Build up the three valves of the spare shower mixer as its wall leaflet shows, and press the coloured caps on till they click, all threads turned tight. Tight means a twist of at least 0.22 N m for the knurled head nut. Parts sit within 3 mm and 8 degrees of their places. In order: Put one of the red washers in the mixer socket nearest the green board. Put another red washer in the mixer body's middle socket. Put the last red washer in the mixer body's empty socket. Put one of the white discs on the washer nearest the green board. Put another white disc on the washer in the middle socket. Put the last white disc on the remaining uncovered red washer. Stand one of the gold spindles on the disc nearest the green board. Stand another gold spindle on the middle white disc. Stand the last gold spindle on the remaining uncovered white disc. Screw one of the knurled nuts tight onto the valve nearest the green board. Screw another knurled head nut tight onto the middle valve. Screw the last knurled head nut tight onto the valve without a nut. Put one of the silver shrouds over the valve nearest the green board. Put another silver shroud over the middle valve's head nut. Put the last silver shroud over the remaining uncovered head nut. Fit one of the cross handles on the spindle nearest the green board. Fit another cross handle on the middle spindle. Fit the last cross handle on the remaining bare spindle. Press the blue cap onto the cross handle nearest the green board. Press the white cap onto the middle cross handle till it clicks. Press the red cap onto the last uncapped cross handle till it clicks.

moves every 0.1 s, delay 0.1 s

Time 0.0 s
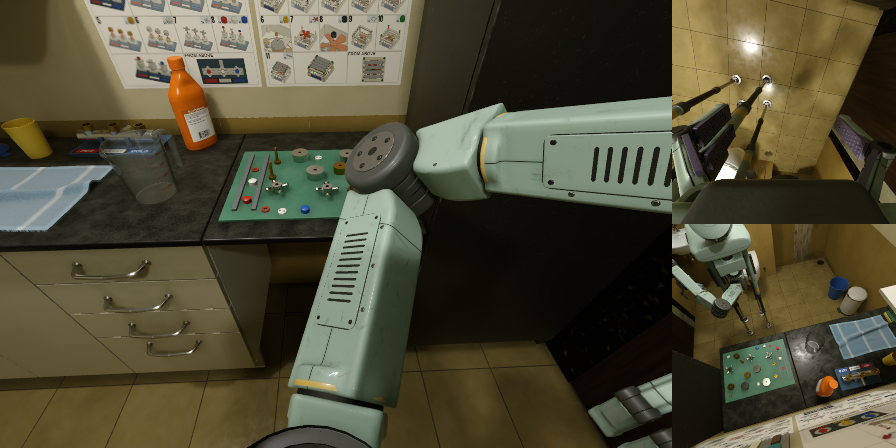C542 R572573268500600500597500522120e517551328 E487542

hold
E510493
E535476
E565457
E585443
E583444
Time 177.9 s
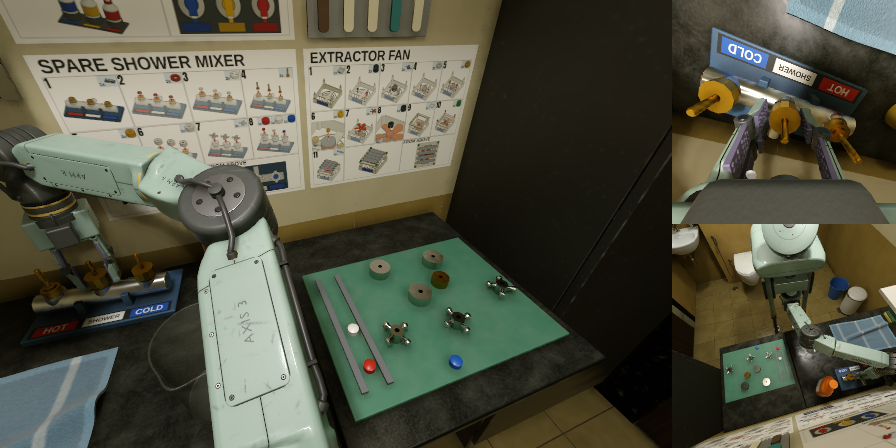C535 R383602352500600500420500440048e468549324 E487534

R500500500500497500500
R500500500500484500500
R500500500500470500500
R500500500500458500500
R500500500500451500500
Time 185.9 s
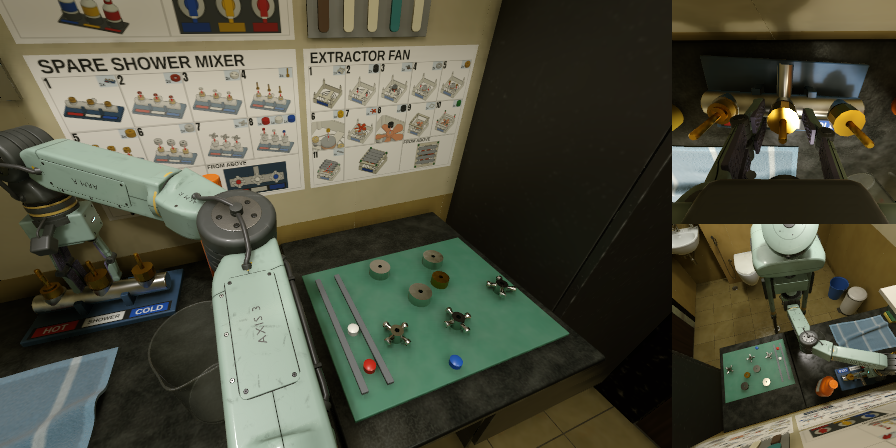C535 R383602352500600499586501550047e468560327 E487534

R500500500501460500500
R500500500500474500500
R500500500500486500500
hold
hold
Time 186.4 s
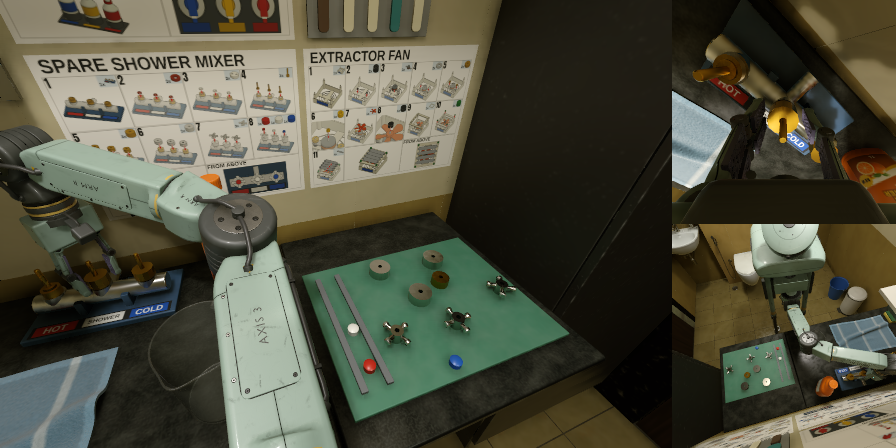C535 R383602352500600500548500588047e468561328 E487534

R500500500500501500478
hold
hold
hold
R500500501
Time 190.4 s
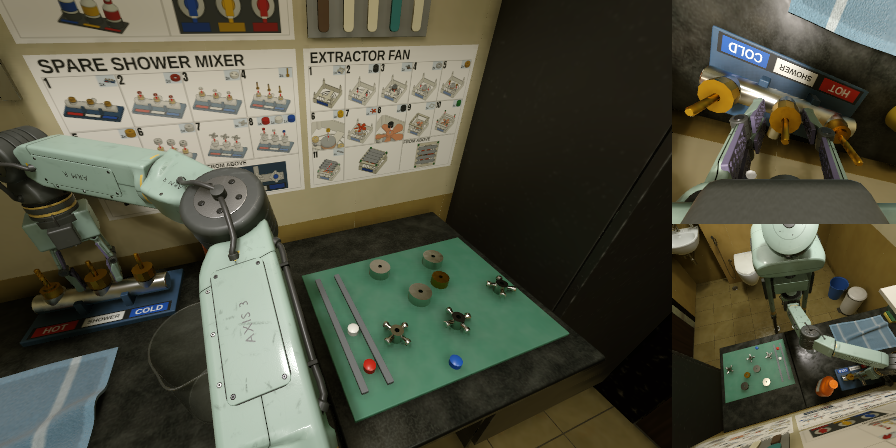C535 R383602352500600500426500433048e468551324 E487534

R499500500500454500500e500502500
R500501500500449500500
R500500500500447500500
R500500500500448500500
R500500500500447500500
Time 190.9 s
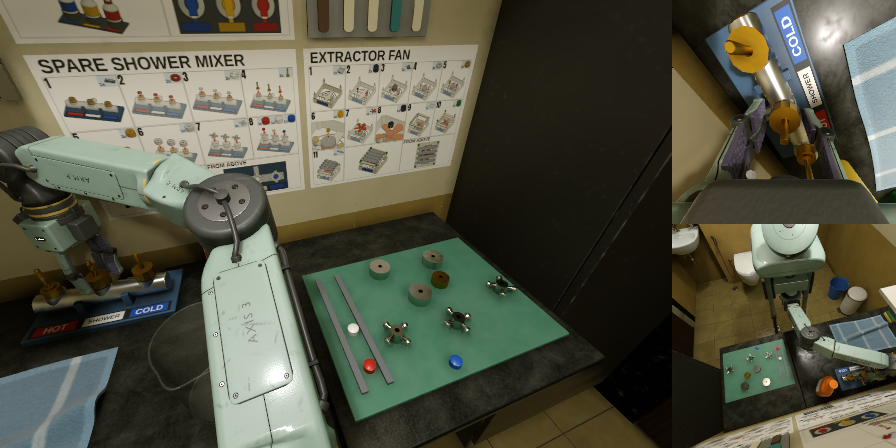C535 R383602352500600500506500400048e468553325 E487534

R500500500500448500500
R501500500500448500500
R500500500500447500500
R500500500500447500500
R500500500500447500500
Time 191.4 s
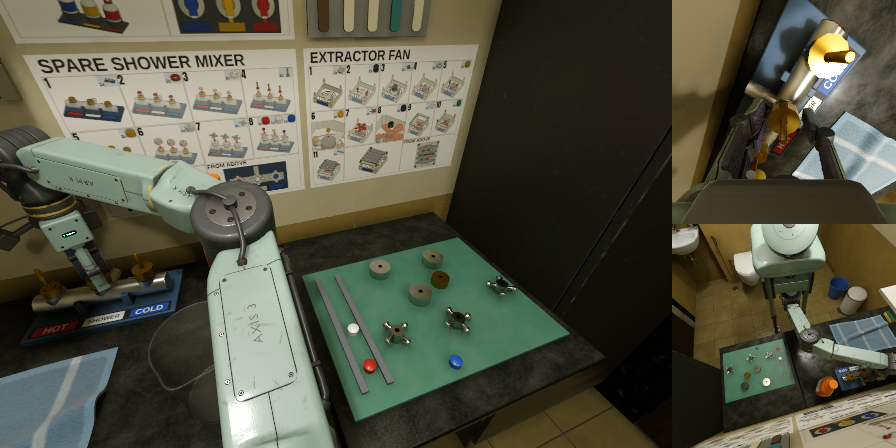C535 R383602352500600500585500448048e468556326 E487534

R500500500500447500500
R500500500500447500500
R500500500500447500500
R500501500500447500500
R500501500500447500500
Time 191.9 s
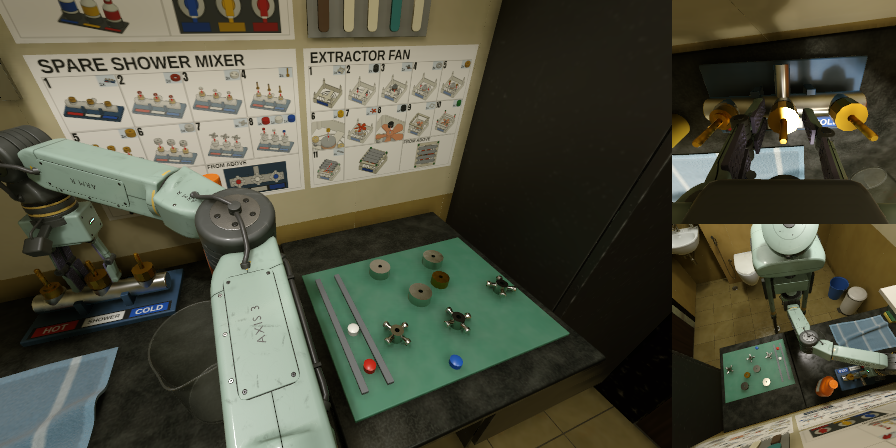C535 R383602352500600500594500533048e468559327 E487534

R500500500500455500500
R500500500500468500500
R500500500500480500500
hold
hold
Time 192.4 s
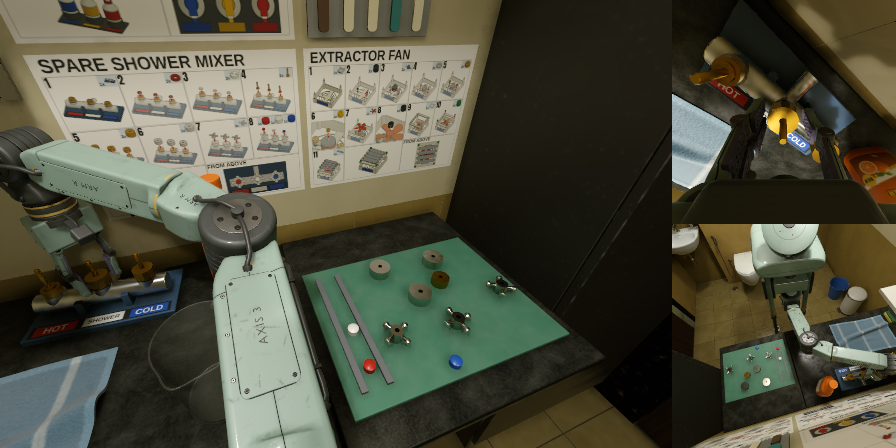C535 R383602352500600500550500587048e468560327 E487534

hold
R500500500500500500478
hold
hold
hold
hold
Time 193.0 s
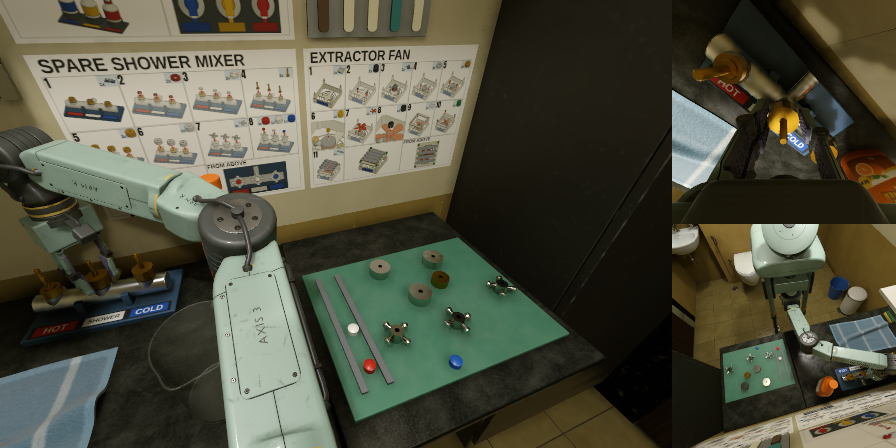C535 R383602352500600500548500588037e468560328 E487534

hold
hold
hold
R500500501500504500500
R500501501500512500500
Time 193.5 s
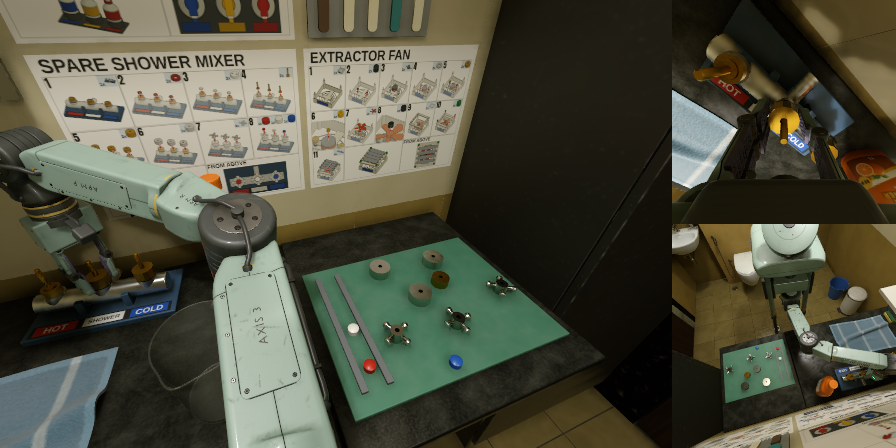C535 R383602352500600500549500587036e468560328 E487534

R500501501500525500500
R500501501500539500500
R500501501500548500500
R500501501500551500500
R500501501500551500500
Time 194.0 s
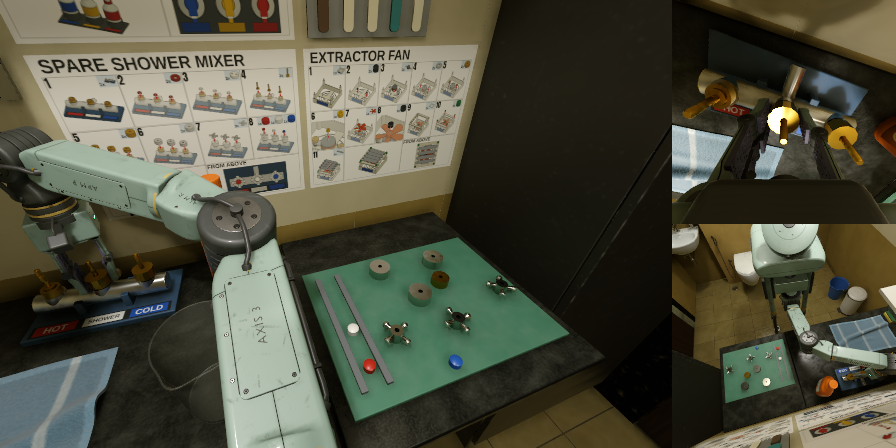C535 R383602352500600500591500542036e468559327 E487534

R500501501500552500500
R500501501500553500500
R500501501500552500500
R500500501500553500500
R500500501500552500500
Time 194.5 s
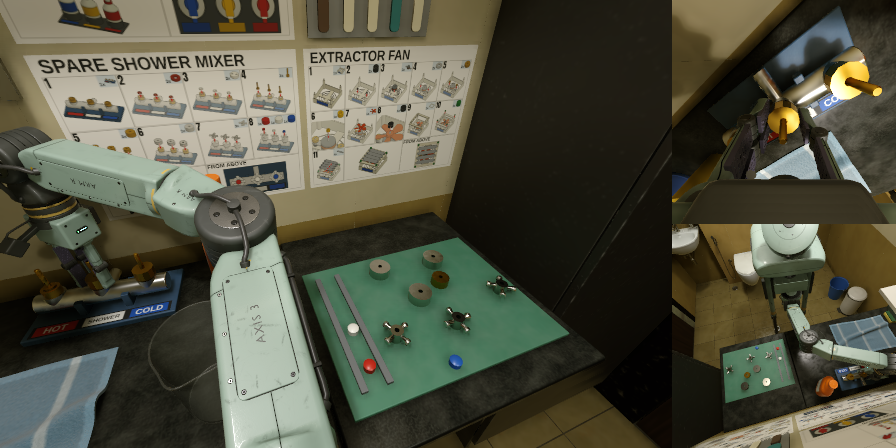C535 R383602352500600500587500451036e468557327 E487534

R500500501500552500500
R500500501500552500500
R500500501500551500500
R500500501500552500500
R500500501500552500500
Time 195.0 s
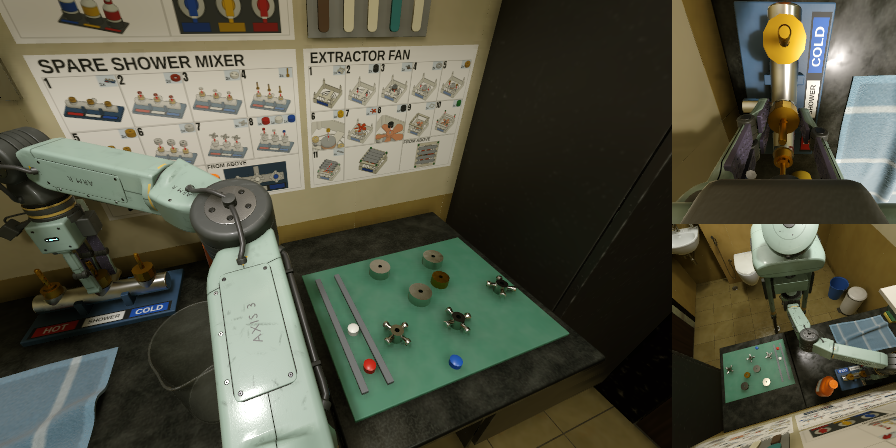C535 R382602352500600500511500401036e469554326 E487534

R501500501500552500500
R501500501499552500500e498491497
R501500501499552500500
R501500501500540500500
R501500501500520500500
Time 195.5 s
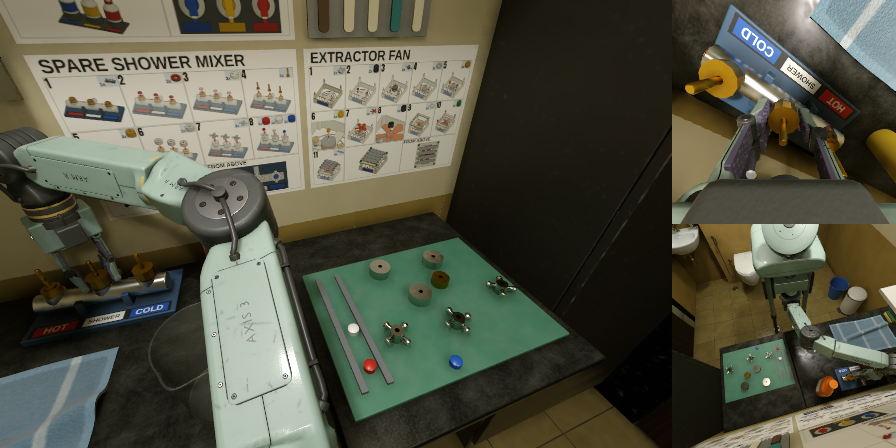C535 R383602352500600500432500427036e468550324 E487534

hold
hold
R501500501500501500511
hold
hold
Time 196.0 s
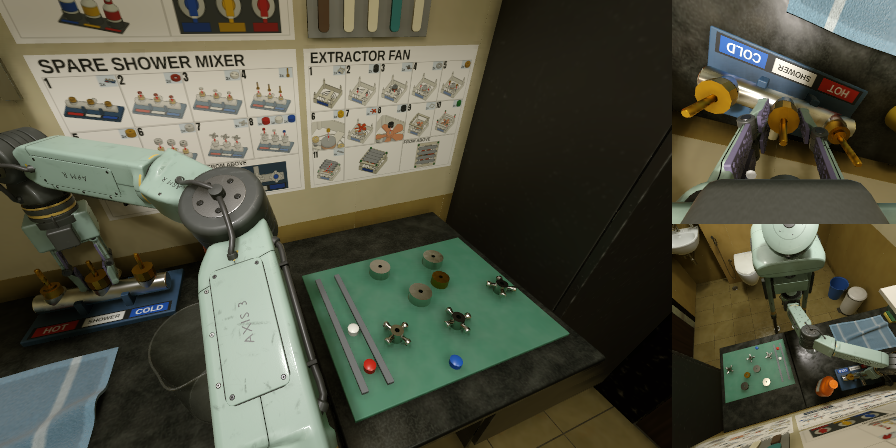C535 R383602352500600500420500440039e468550324 E487534

hold
R500500500500497500500
R500500500500485500500
R500500500500471500500
R500500500500459500500
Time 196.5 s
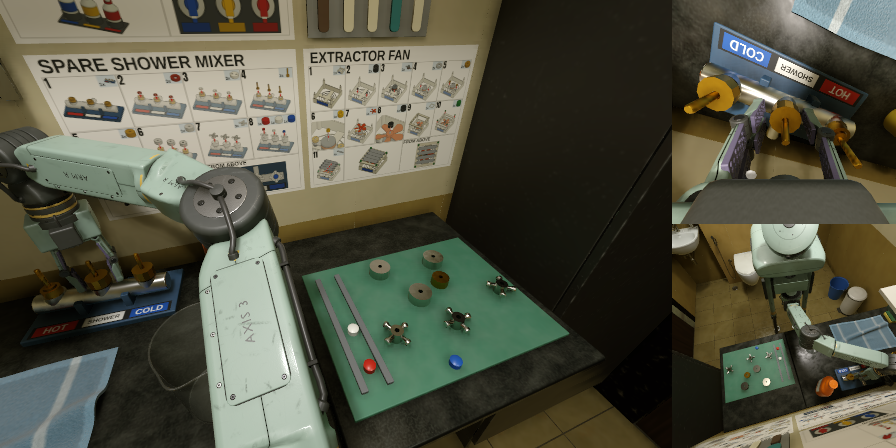C535 R383602352500600500430500429048e468551324 E487534

R499500500500452500500
R500500500500449500500
R500500499500448500500
R500500500500448500500
R500500500500449500500
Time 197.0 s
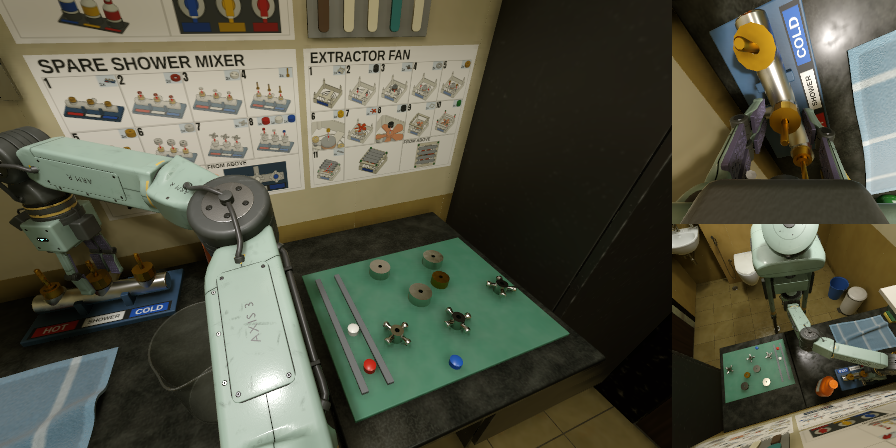C535 R383602352500600500504500400048e469553326 E487534

R500501500500448500500
R500500500500448500500
R500500500500449500500
R500500500500448500500
R500500500500449500500
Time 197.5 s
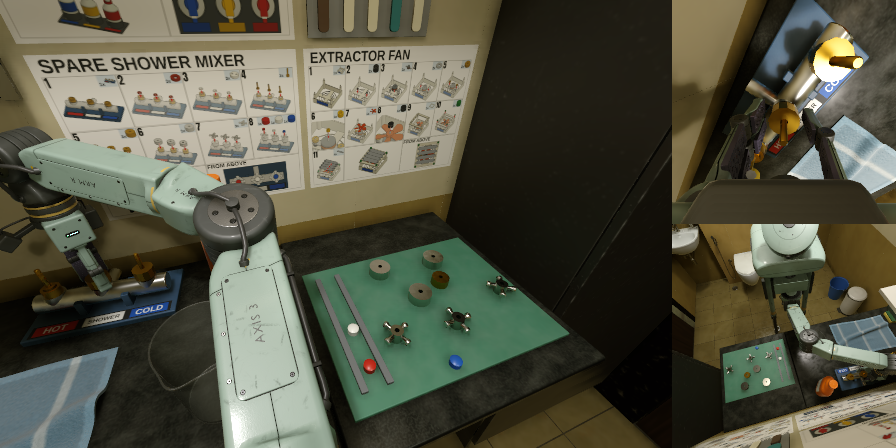C535 R383602352499600500589500454048e468557327 E487534

R500500500500448500500
R500500500500449500500
R500500500500450500500
R500500500500461500500
R500500500500474500500
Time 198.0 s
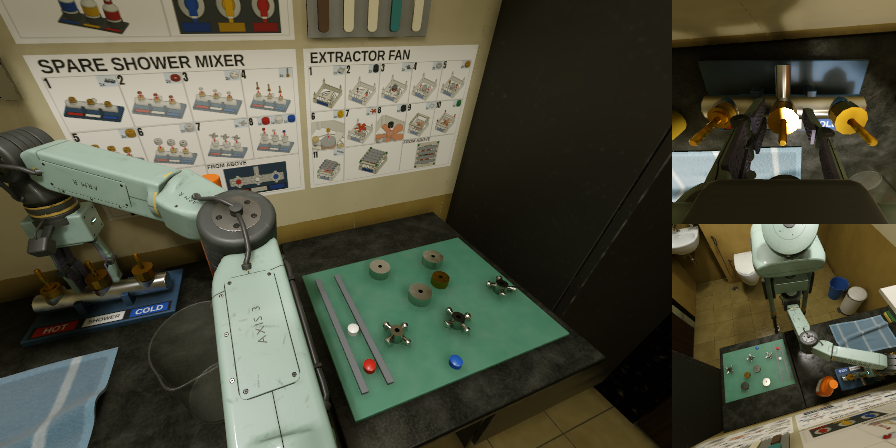C535 R383602352500600499590501544048e468560327 E487534

R500500500501488500500
hold
R500500500500499500500
R500500500500500500478
hold
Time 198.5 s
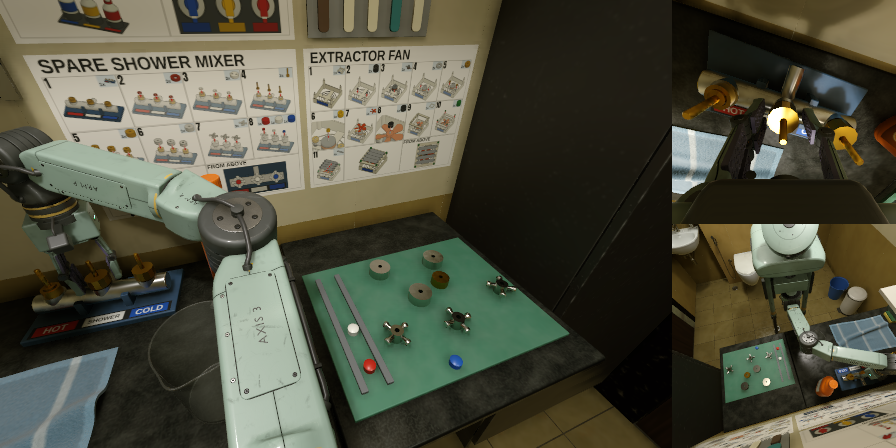C535 R383602352500600500581500558047e468560327 E487534

hold
hold
hold
hold
hold
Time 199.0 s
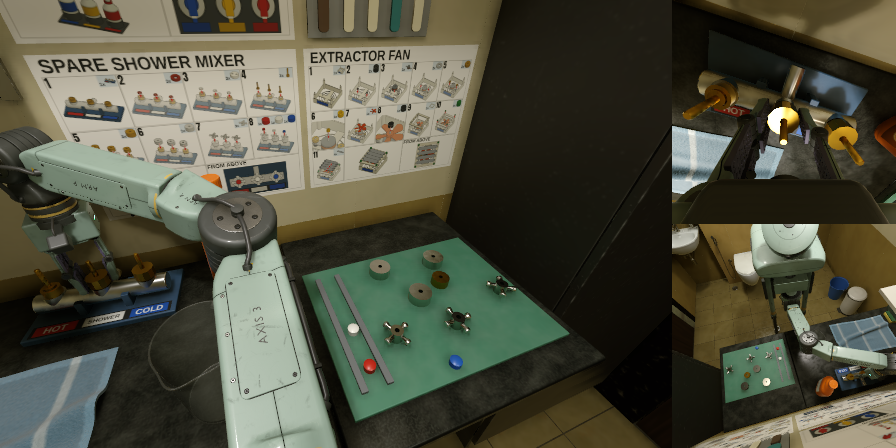C535 R383602352500600500581500558037e468560327 E487534

hold
R500501500500501500500
R500502500500508500500
R500503500500517500500
R500503500500532500500
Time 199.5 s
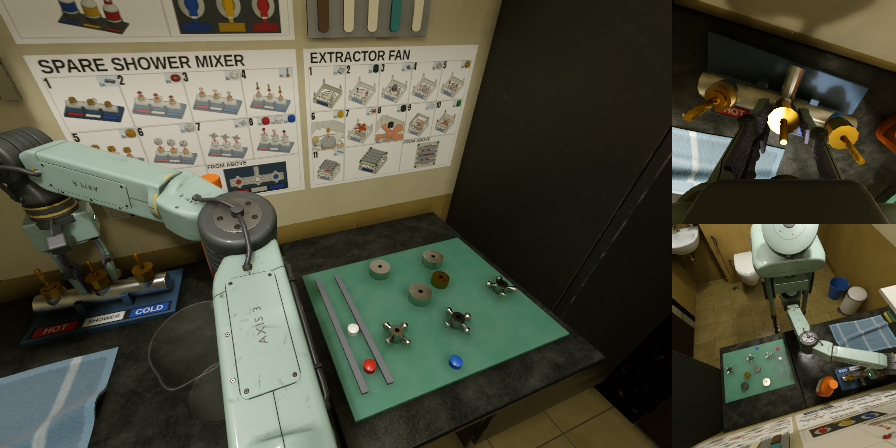C535 R382602352500600500586500551036e468560327 E487534

R500503501499545500500
R500503501499551500500
R500503500500553500500
R500503500500553500500
R500503501500552500500
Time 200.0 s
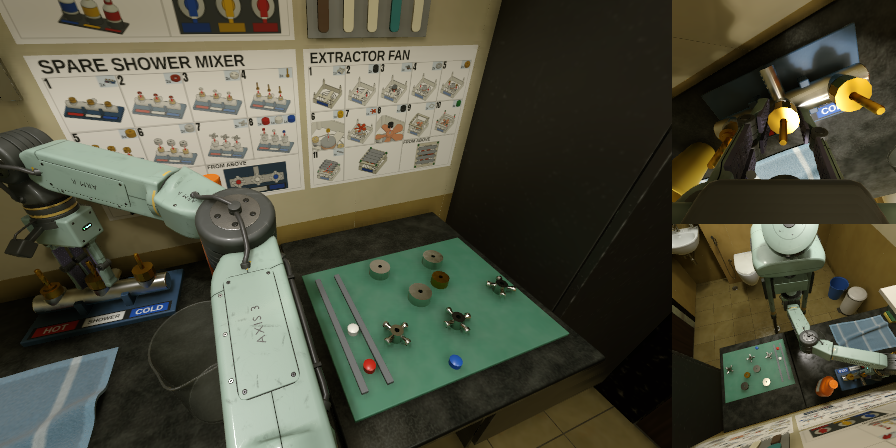C535 R383602352500600500598500479036e468558327 E487534

R500503501500554500500
R500503501500554500500
R500503501500553500500
R500503501500553500500
R500503501500553500500e499493498
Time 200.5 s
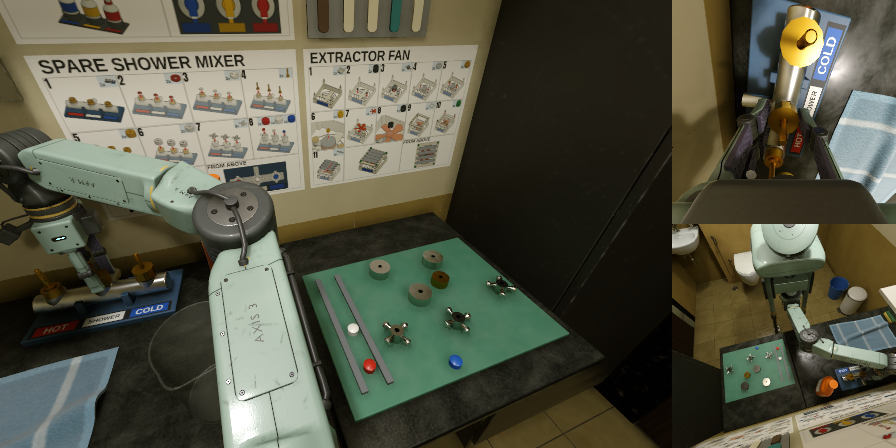C535 R383602352500600500529500404036e469555326 E487534

R500503501500551500500
R500503501500543500500
R500502501499535500500
R500502501500531499500
R501502501500530499500
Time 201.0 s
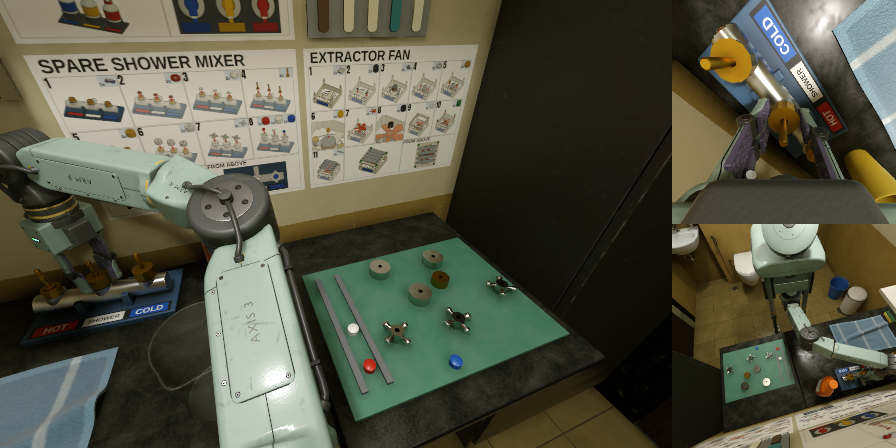C535 R382603352499600500456500410037e468552325 E487534

R501502501500530500500
R500501501500527500500
R500501501500517500500
hold
hold
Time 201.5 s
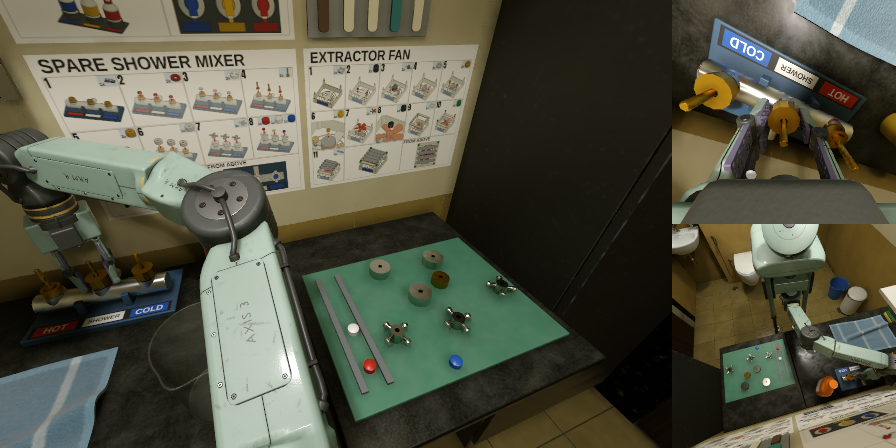C535 R382603352500600500425500434037e468551325 E487534

R501501501500502500510
hold
hold
hold
hold
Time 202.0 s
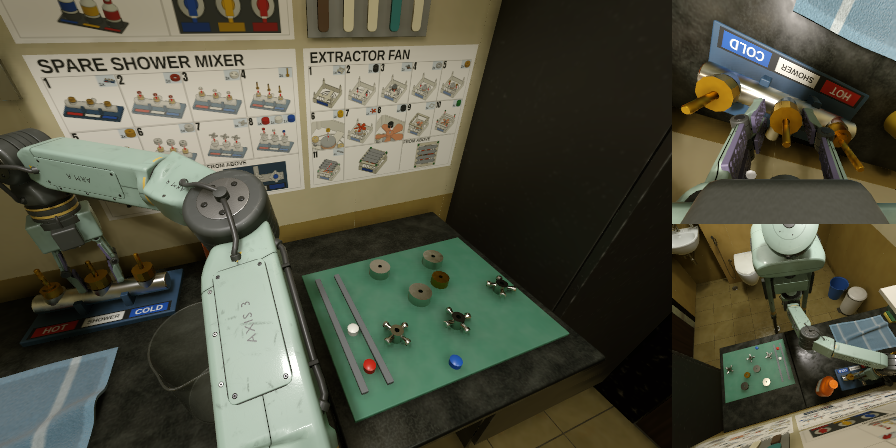C535 R383603352500600500424500436047e469551325 E487534

hold
hold
R500494499
R501486499
R508474496
R517466492
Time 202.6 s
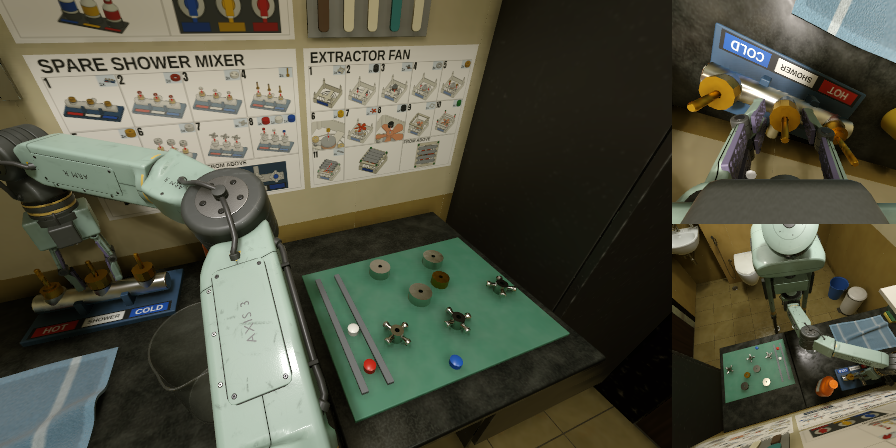C535 R383600352500600500423500436047e469550324 E487534

R529465487500496499500e528486501
R538469483500491499504e539488503
R544475480499487500500e546489503
R547479478499485500500e547498505
R548483479499484499500e546503504
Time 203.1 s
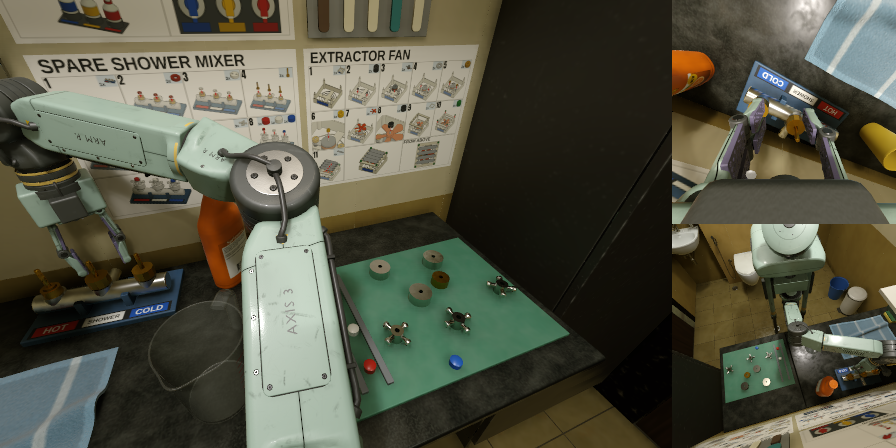C535 R402583343499600501433500426051e491542325 E487534

R549485480499484499500e546501500
R551487483499484499500
R552488487499484499500
R554491492499484499500
R555493497499484499500e548504488
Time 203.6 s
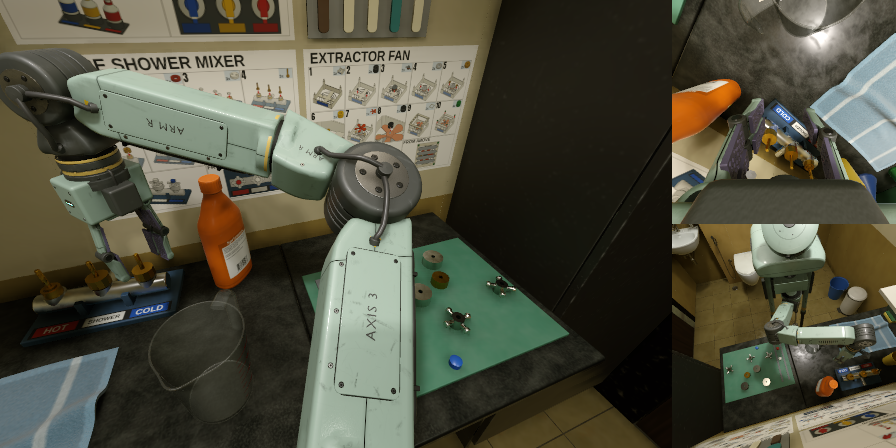C535 R429575335499600501458501409051e517543323 E487534

R555495504499485499500
R555497509499486499500
R554500515499486499500e540513487
R553503520499485499500e539505480
R551505522499486500500e536503478
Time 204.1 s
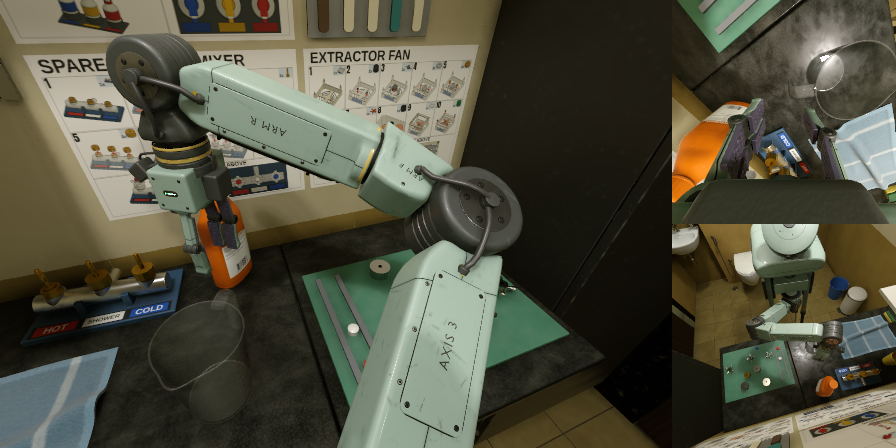C535 R458573339500600501484501401051e540548315 E487534

R549506523499486500500e531502478
R549509523500486499500e528503479
R550511521500486499500e527502477
R551512519500486499500e526504477
R551514517501486499500e524503476
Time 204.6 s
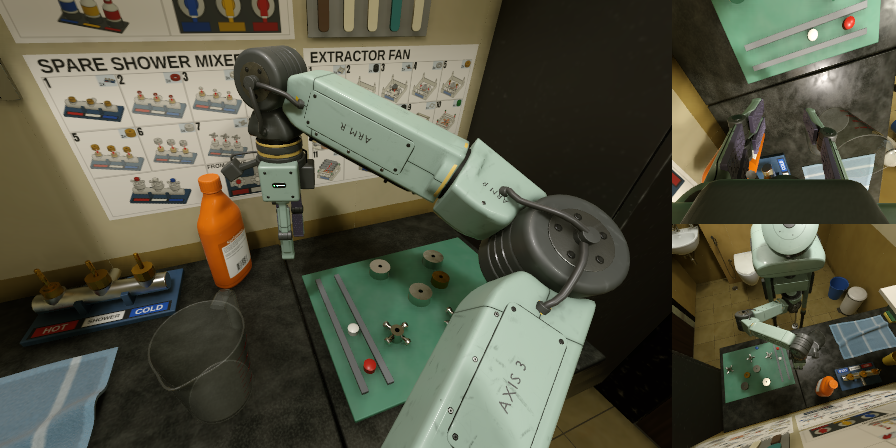C535 R485578351500600499510499401051e556550303 E487534

R550516515501485500500e523504476
R551517514500484500500e521509479
R551517513500483500500e519506478
R551518512500482499500e517508480
R550519510501483499500e515506480
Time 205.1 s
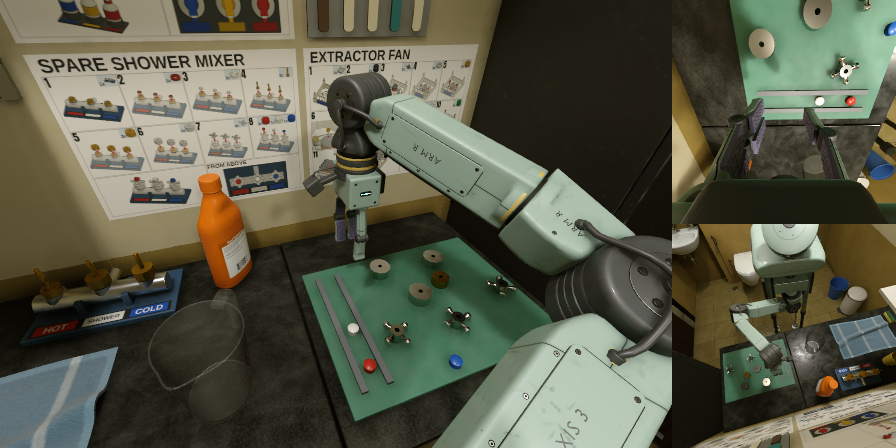C535 R512587359499600500539500408051e567553291 E487534

R550521510501483500500e514505480
R551520509500482500500e513509483
R549520508500482499500e511513488
R550522508500483499500e509506486
R547521507501485500500e507503488
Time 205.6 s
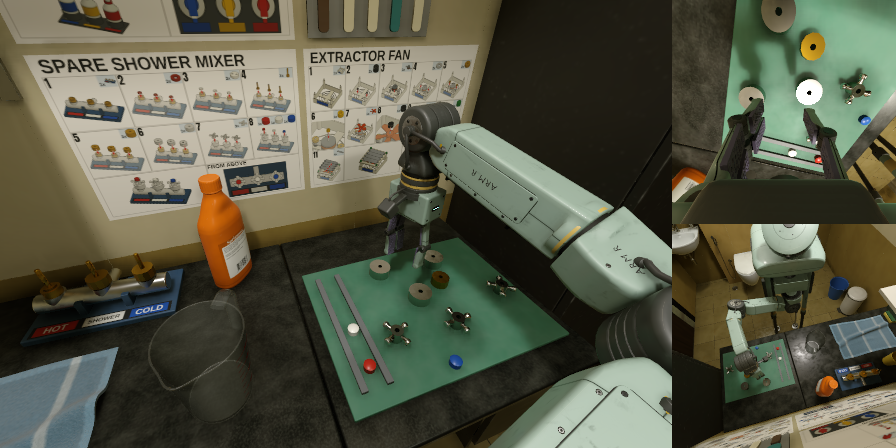C535 R537597364500600499564500423051e573558284 E487534

R541519505501488500500
R532518505501492499500
R520515504
R511512502
R504507500500500500500
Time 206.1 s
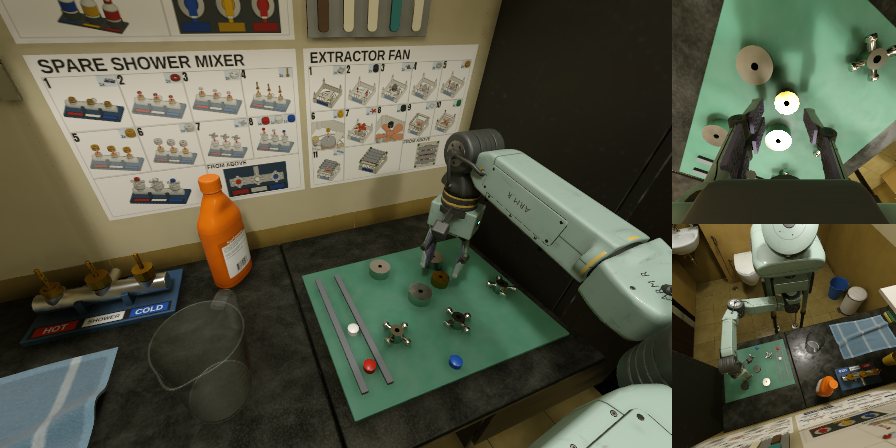C535 R556607367500600500577500436051e576562280 E487534

hold
R500500500
hold
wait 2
R500503500
R500507500
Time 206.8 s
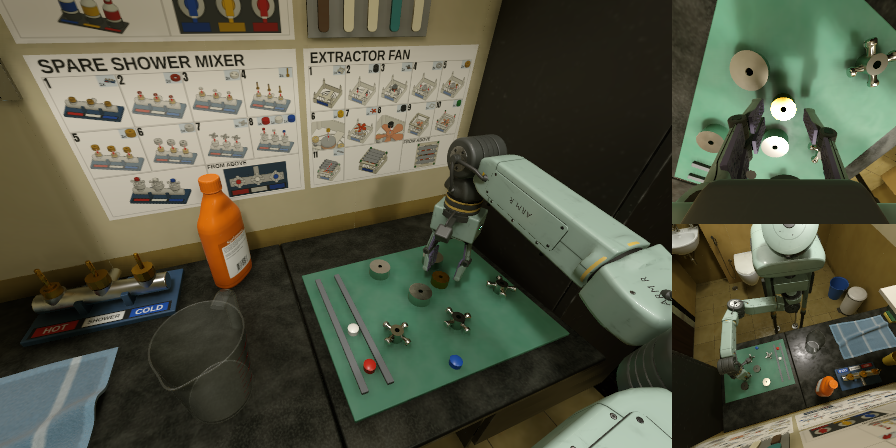C535 R557609367500600500577500436051e577563280 E487534

R500512501
R500515501
R500513500
R500508500
R500505500
